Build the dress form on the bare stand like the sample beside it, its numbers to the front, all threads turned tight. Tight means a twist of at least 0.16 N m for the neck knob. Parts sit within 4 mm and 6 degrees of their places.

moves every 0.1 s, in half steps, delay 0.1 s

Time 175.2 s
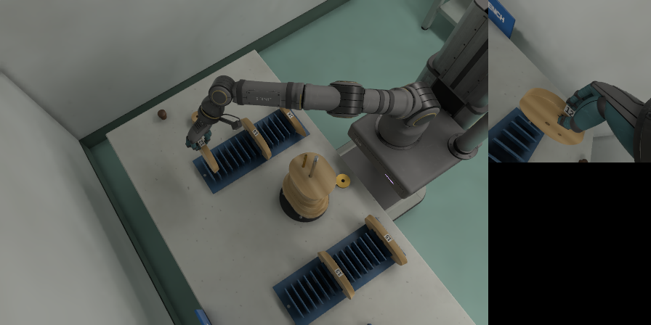C569 R455762366500600500416500446013t513527604i517552605m503552605e553717374

hold
hold
hold
B499500500
B492500500
B479499500
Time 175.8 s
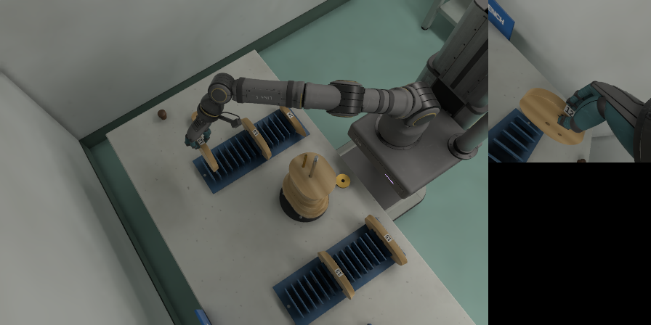C569 R455760365500600500416500446013t513527604i517552605m503552605e553717375

B463499500
B450499500
B443499500
B440499500
B442499500
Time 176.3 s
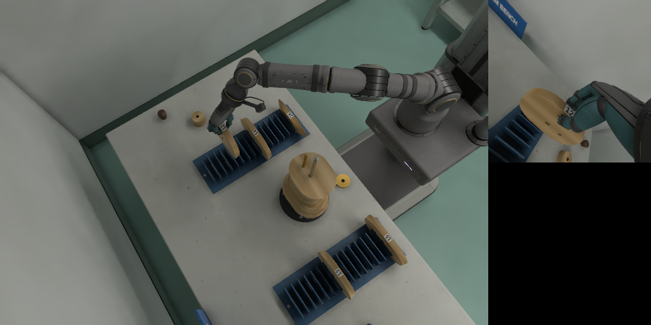C569 R473760378500600500416500446013t513527604i517552605m503552605e569717385

B448499499
B458499499
B472499500
hold
hold
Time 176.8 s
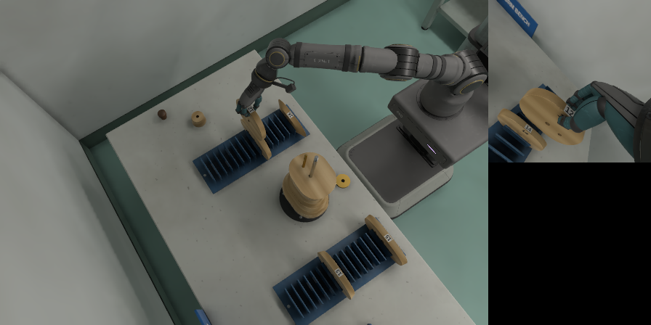C569 R492760391500600500416500446013t513527604i517552605m503552605e589717399

hold
hold
R502496502
hold
hold
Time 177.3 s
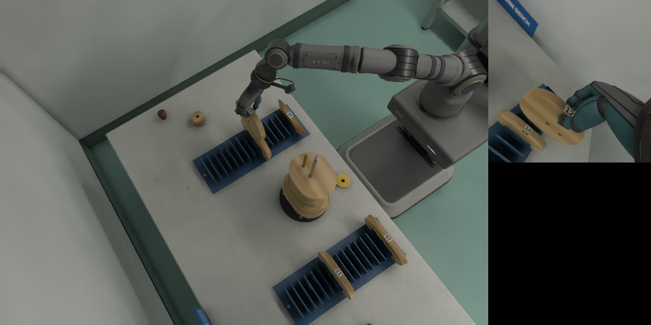C569 R491760390500600500416500446013t513527604i517552605m503552605e589717399

hold
R510484499492500511500
R522472499487500522500
R535460497479500531500
R539460497479500535500
R539458497477500537500
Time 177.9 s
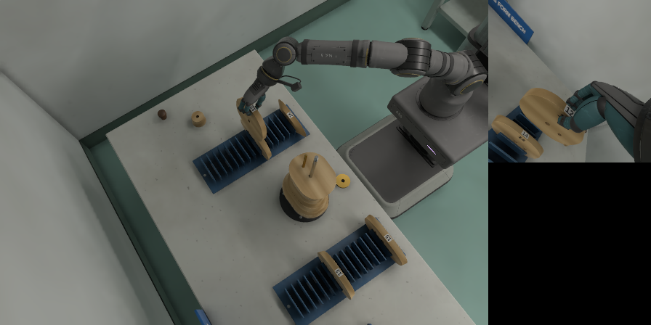C569 R494756390489599493417486446013t513527604i517552605m503552605e596707398

R539460497477500535500
R538460499477500535500
R539460497477500535500
R539460497477500537500
R537460493477500537500
